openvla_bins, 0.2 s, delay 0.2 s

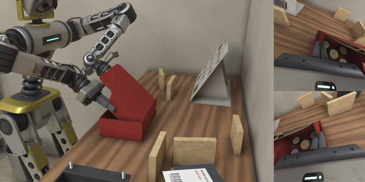R -88 59 1003, 81 58 -6, -34 39 -85, 2. L -28 -13 1197, 83 56 -2, -20 26 -94, 2. Base. Camera 515, 0 -94 -34

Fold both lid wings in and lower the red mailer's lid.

128 128 128 129 128 128 56 128 128 128 128 128 128 0 128 128 128
